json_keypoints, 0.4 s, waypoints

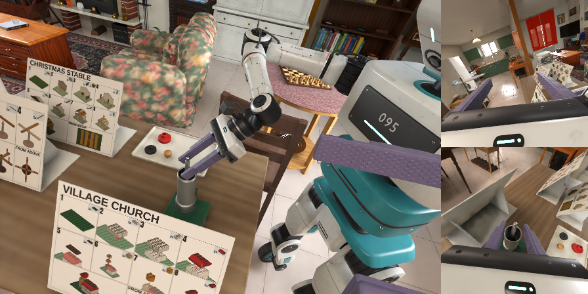R 552 -121 253, 73 3 -68, 4 -100 0, 48. L 494 238 609, 88 -47 -7, -47 -86 -19, 128. Base. Camera 610 307 727, -24 -70 -67, -97 21 13
{"right": {"points": [465.1, -124.4, 335.5, 551.1, -86.7, 253.4, 553.8, -155.0, 253.3]}, "left": {"points": [387.9, 294.5, 616.9, 458.7, 174.6, 594.4, 528.5, 302.0, 622.6]}, "base": [0.0, 0.0, 0.000]}

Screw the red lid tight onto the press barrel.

{"right": {"points": [432.0, -127.9, 398.8, 520.7, -95.3, 317.3, 519.7, -163.7, 317.6]}}
